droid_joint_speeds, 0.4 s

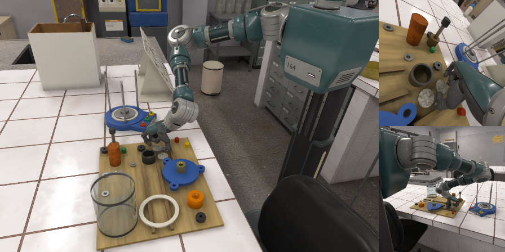R joints 65 47 -103 107 34 -91 132, 479 -229 12, 0 -1 -100, 51 -86 1, 28, tips 16 17 107, 16 77 108, 6 44 74, -10 40 66, -22 39 60. Torso joints 811. Base. Camera 785 511 644, -43 -72 -55, -87 49 4

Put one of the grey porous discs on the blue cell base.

[-0.01, 0.01, 0.00, -0.05, -0.01, 0.05, -0.02, 0.71, 0.000, 0.000, 0.000, 0.000, 0.000, 0.000, 0.000, 0.000, 0.000, 0.000, 0.000, 0.000, 0.000, 0.000, 0.000, 0.000, 0.000, 0.000, 0.000]
